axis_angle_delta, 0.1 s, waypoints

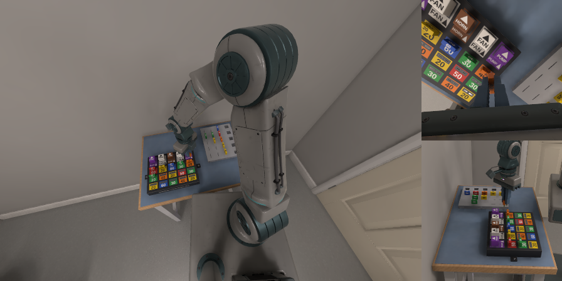R 360 241 109, 0 0 -100, 83 -56 0, 8. Camera -3 147 710, 59 -3 -81, -5 -100 0

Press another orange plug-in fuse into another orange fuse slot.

position: -5.2 9.0 -0.2; rotation: -0.01 -0.01 1.00 26.6; gripper: 0.0
